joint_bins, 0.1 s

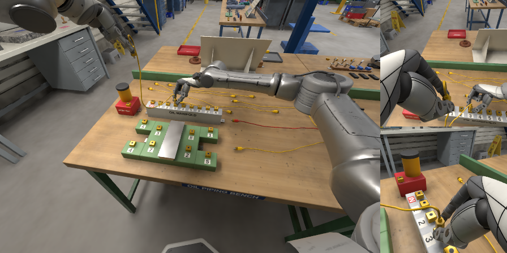R joints 73 48 -73 90 90 -33 37, 738 -36 102, -20 51 -84, 89 45 6, 4, tips 16 37 135, 17 65 136, 7 49 68, -11 47 60. L joints 121 72 -100 121 81 -45 102, 638 92 384, 5 -51 -86, -100 -10 0, 1, tips 16 -38 134, 17 -62 136, 7 -49 68, -11 -47 60. Torso joints 690. Base. Head -9 46. Camera 135 -12 539, 69 -11 -72, -15 -99 0

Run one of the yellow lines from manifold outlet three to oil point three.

128 128 128 128 128 128 128 9 128 127 128 128 129 127 128 128 128 128 128 128 128 128 128 128 128 128 128 0 128 128 128 128 128 128 128 128 128 128 128 128 128 128 128 128 128 128
